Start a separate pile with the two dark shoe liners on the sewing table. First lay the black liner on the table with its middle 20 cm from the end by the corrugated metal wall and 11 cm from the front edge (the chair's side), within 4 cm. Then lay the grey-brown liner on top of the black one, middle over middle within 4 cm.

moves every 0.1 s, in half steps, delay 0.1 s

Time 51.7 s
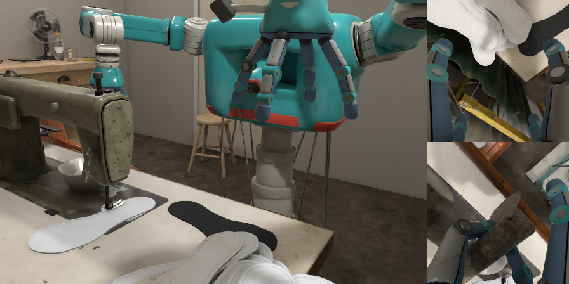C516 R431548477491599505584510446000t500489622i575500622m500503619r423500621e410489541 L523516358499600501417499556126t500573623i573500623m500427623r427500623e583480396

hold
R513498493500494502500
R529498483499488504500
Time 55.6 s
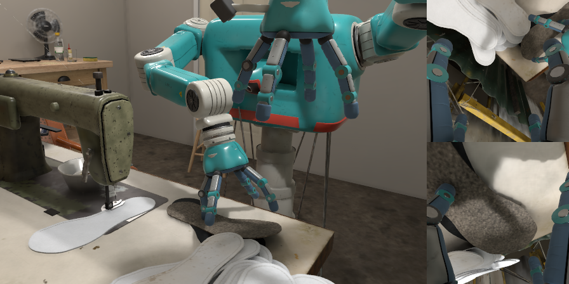C516 R513573395525592470583464458126t500426620i592500612m500576619r404500609e465518475 L523516358499600501417499556126t500573623i573500623m500427623r427500623e583480396

R522490487500500502500t500493496i503500497m500490505
Rt500510505i503500497m500491504
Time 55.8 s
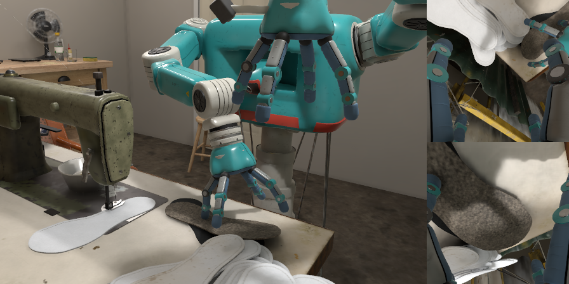C516 R516573393525592471583465458126t500417615i593500612m500574620r404500608e470517474 L523516358499600501417499556126t500573623i573500623m500427623r427500623e583480396

Rt500516508m500494502
Rt500515507
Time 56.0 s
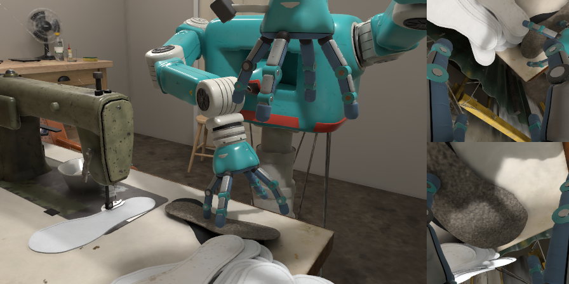C516 R516572392524593471584465458126t500421618i592500612m500569623r404500608e472516473 L523516358499600501417499556126t500573623i573500623m500427623r427500623e583480396

Rt500509504
R500488502t500501501m500502500
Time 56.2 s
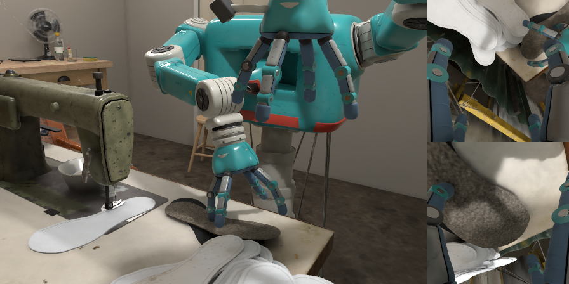C516 R516572392524593471584465458123t500431622i592500612m500567623r404500608e472516473 L523516358499600501417499556126t500573623i573500623m500427623r427500623e583480396

R501468504
R497446515502500501500
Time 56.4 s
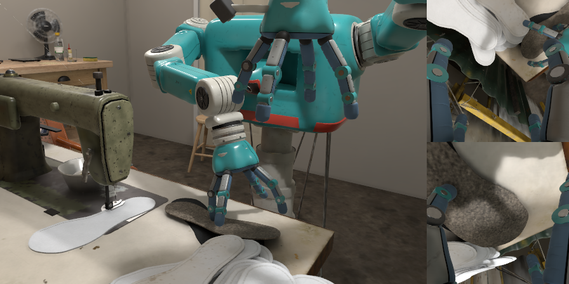C516 R516571392524593471584465458123t500432623i592500612m500568623r404500608e472516473 L523516358499600501417499556126t500573623i573500623m500427623r427500623e583480396

R493428532505498503500e458460504
R488422554506498507500
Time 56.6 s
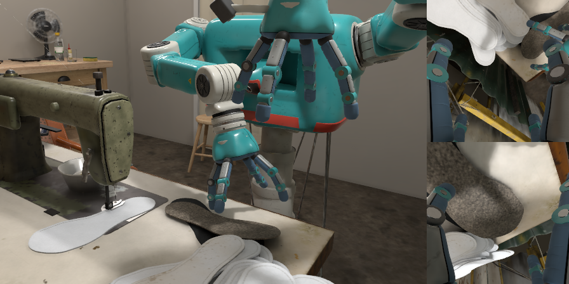C516 R516565394523593472584466457126t500431623i592500612m500569623r404500608e470513473 L523516358499600501417499556126t500573623i573500623m500427623r427500623e583480396

R484426573508496508500
R480432583508496508500
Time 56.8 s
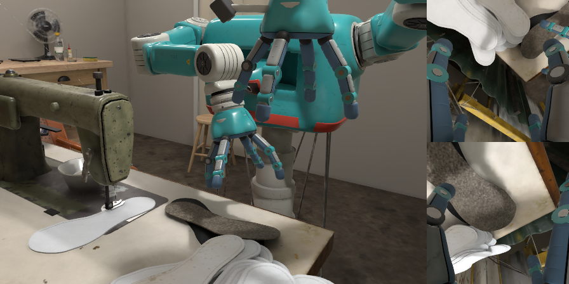C516 R514556401521594474585469458126t500430623i592500612m500570623r404500608e463508474 L523516358499600501417499556126t500573623i573500623m500427623r427500623e583480396

R479440585508496506500
R481448578508496506500
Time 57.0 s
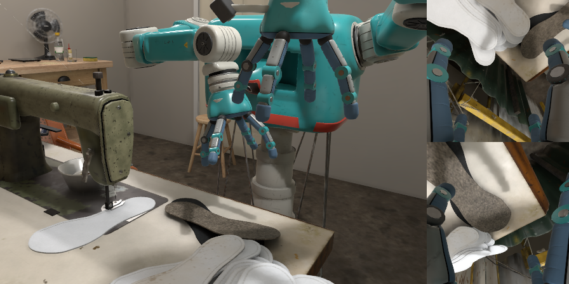C516 R512550410518595477587473458126t500430623i592500612m500570623r404500608e456505476 L523516358499600501417499556126t500573623i573500623m500427623r427500623e583480396

R486460563508498506500
R493472543507498504500
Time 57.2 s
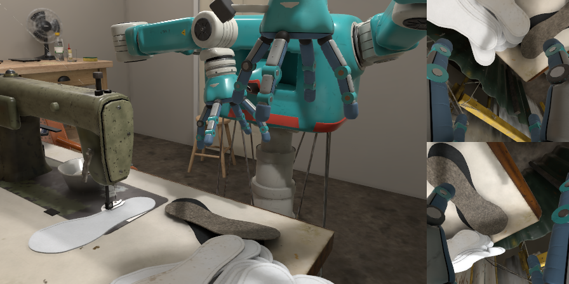C516 R510545418516596479588476458126t500430623i592500612m500570623r404500608e450502479 L523516358499600501417499556126t500573623i573500623m500427623r427500623e583480396

R496484519
hold
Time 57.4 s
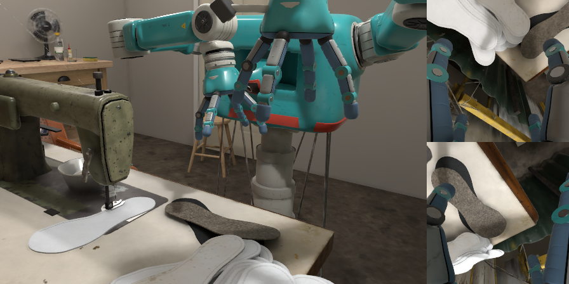C516 R509542421515597481588478459126t500430623i592500612m500570623r404500608e448500480 L523516358499600501417499556126t500573623i573500623m500427623r427500623e583480396

hold
R502498501
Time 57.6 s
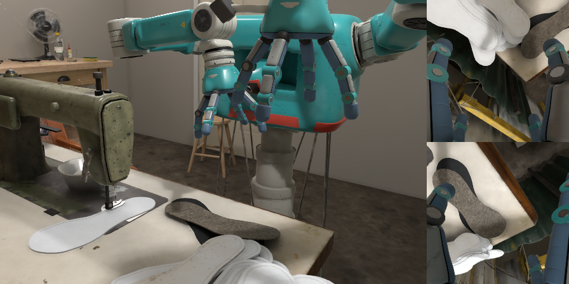C516 R509542421515597482588478459126t500430623i592500612m500570623r404500608e448499480 L523516358499600501417499556126t500573623i573500623m500427623r427500623e583480396

R499506496500502502500t500506500m500494500
R493520487503508503500
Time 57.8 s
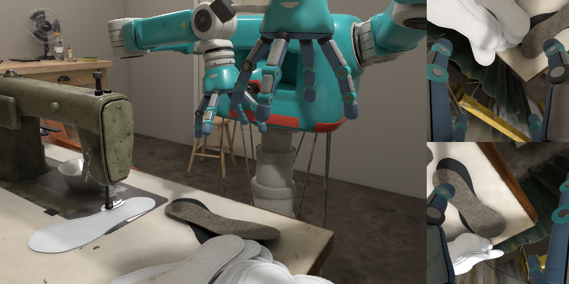C516 R509542421515597482588478458126t500431623i592500612m500569623r404500608e448499480 L523516358499600501417499556126t500573623i573500623m500427623r427500623e583480396

R488536474508512506500m500494500
R481554463511518510500t500503500m500495500
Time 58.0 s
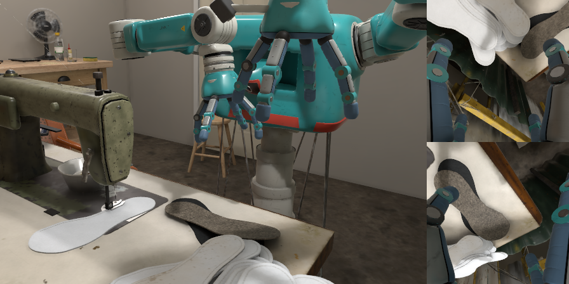C516 R508545419513598483587481455115t500436623i592500612m500564623r404500608e449500480 L523516358499600501417499556126t500573623i573500623m500427623r427500623e583480396

R475568454513522511500t500502500m500495500
R472576451511522514500t500502500
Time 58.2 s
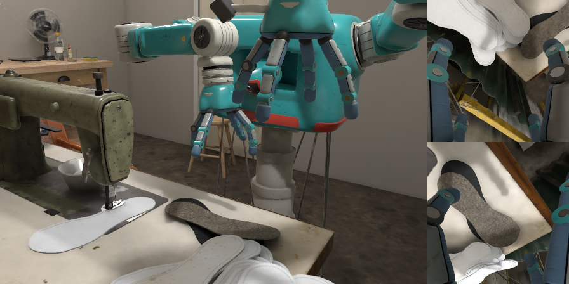C516 R505552415508599487584486448111t500437623i592500612m500562623r404500608e452502478 L523516358499600501417499556126t500573623i573500623m500427623r427500623e583480396

R475580454511520514500t500503500
R481578461509520512500t500501501m500497501
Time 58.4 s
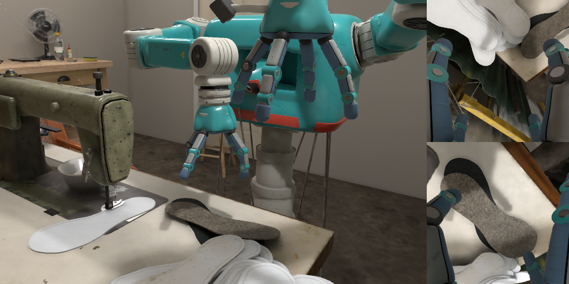C516 R502561410502600491580493441108t500438623i592500612m500559623r404500608e458505475 L523516358499600501417499556126t500573623i573500623m500427623r427500623e583480396

R483568471506516509500t500507501i503500498m500487501r502500502
R488552482501508506500t500501500i504500497m500497500r501500500
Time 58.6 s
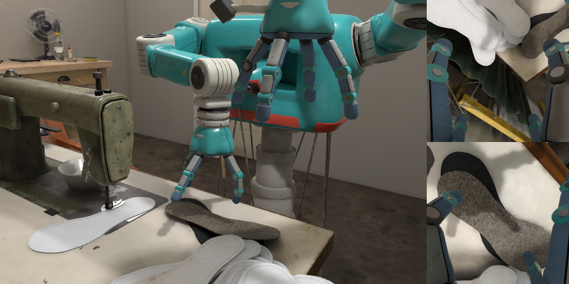C516 R500570406498600495576498435105t500440623i592500612m500558623r404500608e466509473 L523516358499600501417499556126t500573623i573500623m500427623r427500623e583480396

R494532491m500502500r500500499
R499514496t500498499r499500499
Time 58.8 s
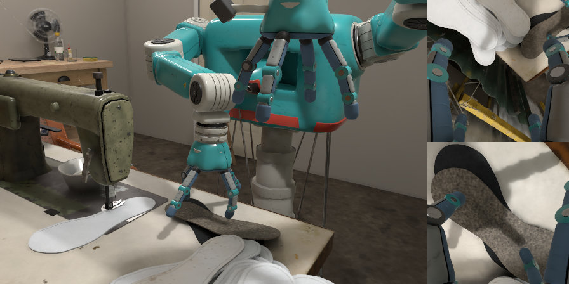C516 R499575404496600496575500434097t500443624i595500610m500553624r405500610e471512472 L523516358499600501417499556126t500573623i573500623m500427623r427500623e583480396

hold
R500496502i502500498r500500501
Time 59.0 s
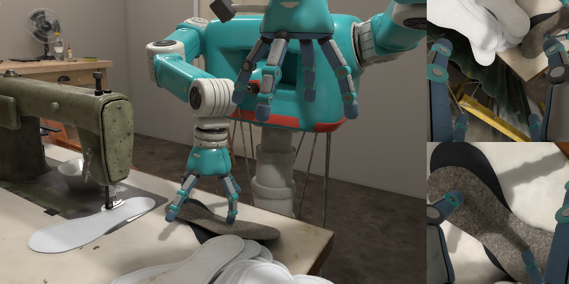C516 R499576404496600495575500434103t500441623i595500610m500557624r404500608e472513472 L523516358499600501417499556126t500573623i573500623m500427623r427500623e583480396

Rr500500501
hold
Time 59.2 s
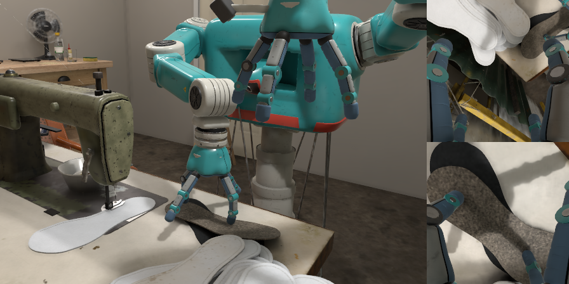C516 R499576404496600495575500434103t500441623i595500610m500558624r403500608e472513472 L523516358499600501417499556126t500573623i573500623m500427623r427500623e583480396

R500500500
R500508500r499500499
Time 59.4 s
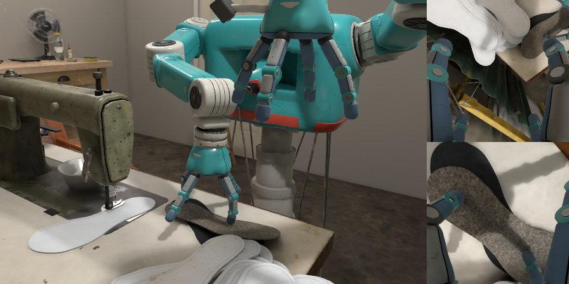C516 R498576404496600495575500434103t500441623i595500610m500558624r405500609e472513472 L523516358499600501417499556126t500573623i573500623m500427623r427500623e583480396

R500514502
R500514502
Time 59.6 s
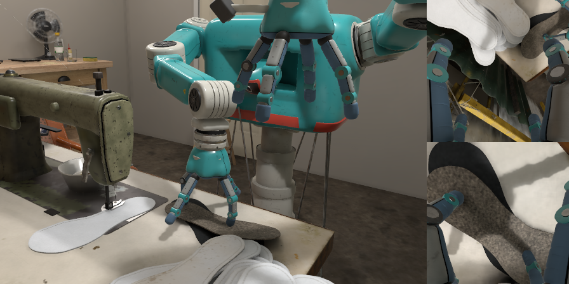C516 R498578404496600495575500434104t500441623i595500610m500558624r405500610e472513472 L523516358499600501417499556126t500573623i573500623m500427623r427500623e583480396

R500510502
R500504502
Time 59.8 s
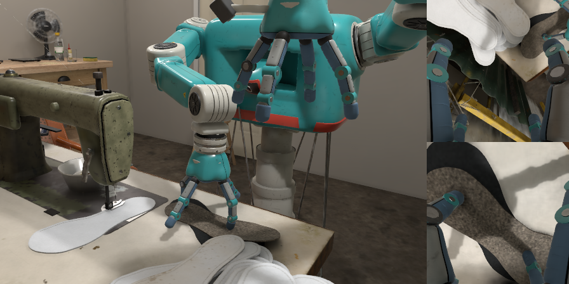C516 R498579404496600495575500434104t500441623i595500610m500558623r405500610e472514473 L523516358499600501417499556126t500573623i573500623m500427623r427500623e583480396

Rm500501500
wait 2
R501504504502498501500
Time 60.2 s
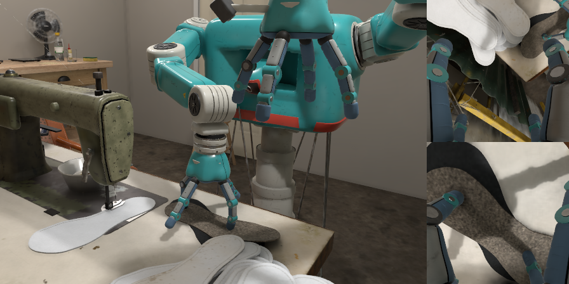C516 R498579404496600495575499434104t500441623i595500610m500558623r405500609e472514473 L523516358499600501417499556126t500573623i573500623m500427623r427500623e583480396

R504504507502492501500t500501501
R507504511500484500500
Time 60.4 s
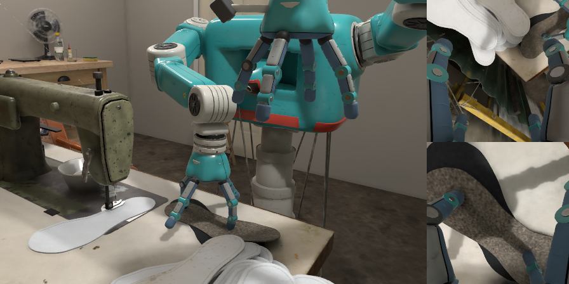C516 R498579404496600495576500434104t500441623i595500610m500559623r405500609e473514473 L523516358499600501417499556126t500573623i573500623m500427623r427500623e583480396

R507506513500480500500
R507506513502478500500
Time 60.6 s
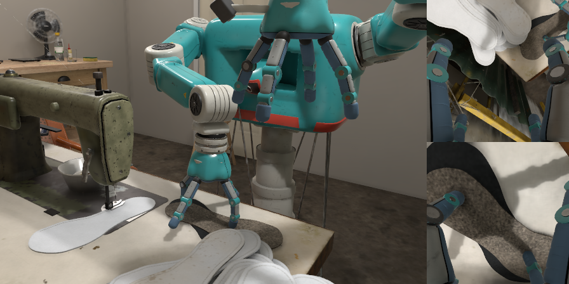C516 R499579405497600494580499440104t500442623i595500610m500559623r405500609e471515473 L523516358499600501417499556126t500573623i573500623m500427623r427500623e583480396

R507506511502480500500
R504506509500486500500
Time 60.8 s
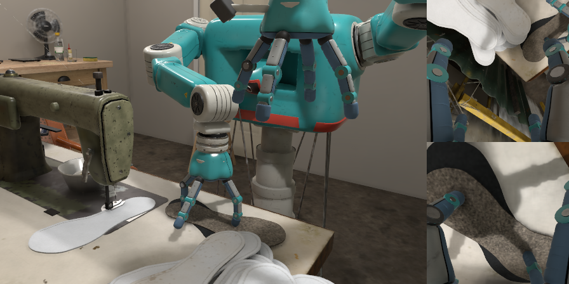C516 R500579406497600495584500446104t500442623i595500610m500559623r405500609e470515473 L523516359499600501417499556126t500573623i573500623m500427623r427500623e583480396

hold
Rt500499500
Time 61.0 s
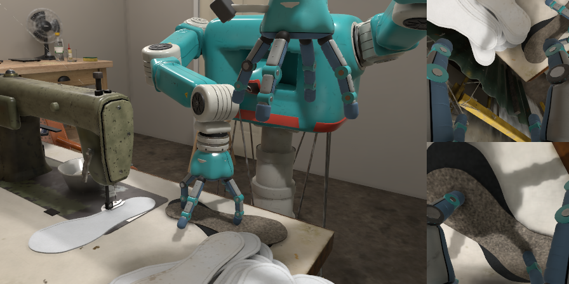C516 R500579406497600494586500449104t500442623i595500610m500559623r405500609e469515473 L523516359499600501417499556126t500573623i573500623m500427623r427500623e583480396

hold
hold
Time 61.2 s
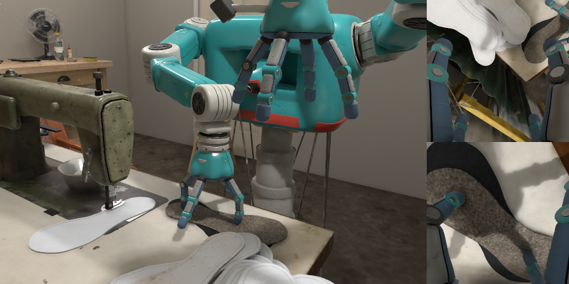C516 R500579406497600494586500449104t500442623i595500610m500559623r405500609e469515473 L523516359499600501417499556126t500573623i573500623m500427623r427500623e583480396

R501492504
R501478504
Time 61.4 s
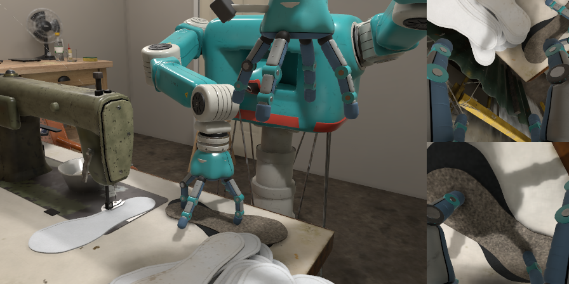C516 R500579406497600494586500449104t500442623i595500610m500559623r405500609e469515473 L523516358499600501417499556126t500573623i573500623m500427623r427500623e583480396

R501458504
R500442510
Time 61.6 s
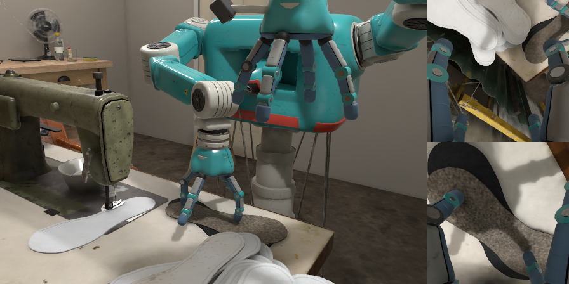C516 R500577406497600495586500449105t500441623i595500610m500559623r405500609e468514473 L523516358499600501417499556126t500573623i573500623m500427623r427500623e583480396

R499430523500498498500
R496424538
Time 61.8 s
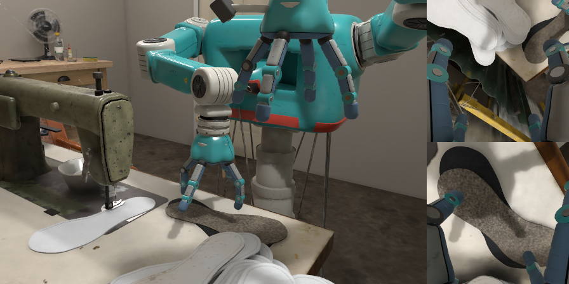C516 R500570408497600494586499450105t500441623i595500610m500559623r405500609e466511473 L523516358499600501417499556126t500573623i573500623m500427623r427500623e583480396

R494424553499498496500e437462519
R495430565499498494500
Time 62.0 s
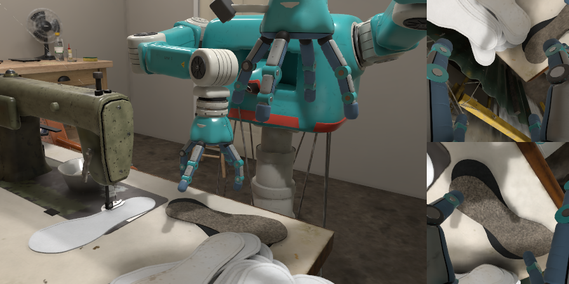C516 R499562412498600494587498450105t500441623i595500610m500559623r405500609e461508475 L523516358499600501417499556126t500573623i573500623m500427623r427500623e583480396

R494434571499498494500
R494440571499498494500
